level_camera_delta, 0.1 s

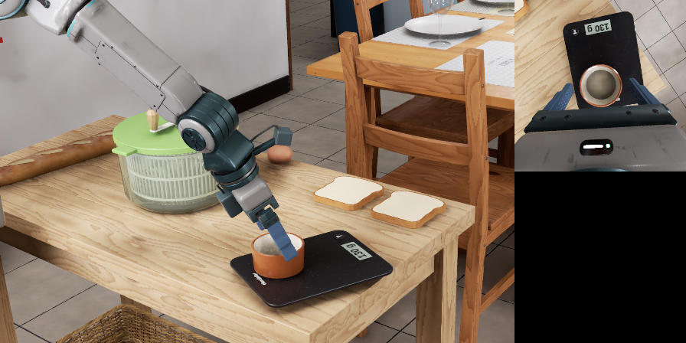R -7 614 1197, 39 91 14, 33 0 -94, 105. Camera 689, -2 39 92, 100 6 0

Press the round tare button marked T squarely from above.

R497478499500500500500
